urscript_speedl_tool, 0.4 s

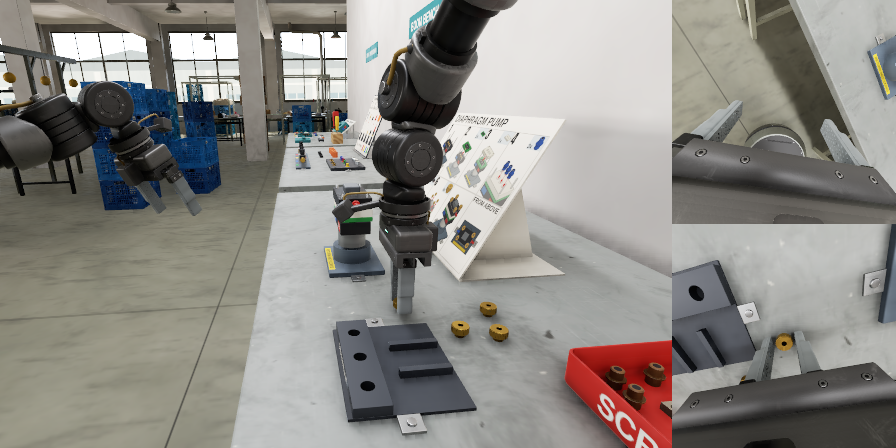R 91 279 526, 0 100 0, -10 0 100, 30. L -310 187 734, 32 91 27, 81 -11 -58, 110. Base. Camera 298, -1 29 96, 100 2 0

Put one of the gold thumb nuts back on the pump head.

speedl(in_tool([0.000, 0.001, 0.006, 0.00, 0.00, 0.00]), a=5) # right
rq_move(255) # right
speedl(in_tool([0.000, 0.000, 0.000, 0.00, 0.00, 0.00]), a=5) # left
rq_move(0) # left
set_base([0.000, 0.000, 0.000])
